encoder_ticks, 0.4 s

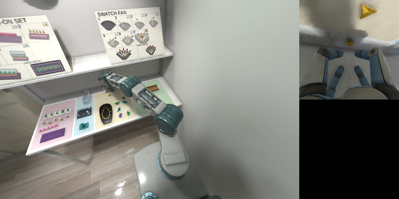R joints 10 -44 67 47 12 22 -38, 847 310 75, 67 22 -71, 26 83 50, 53, tips 0 -36 158, 35 0 157, 0 36 157, -36 0 158. Torso joints 539. Base. Camera 13 140 726, 61 -19 -77, -30 -95 0
2160,1551,2806,2584,2186,2300,1612,53,0,-36,158,35,0,157,0,36,157,-36,0,158,539,0,0,2048

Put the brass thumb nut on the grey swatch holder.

2139,1577,2834,2562,2181,2293,1612,53,0,-35,157,36,0,158,0,36,157,-35,0,157,539,0,0,2048
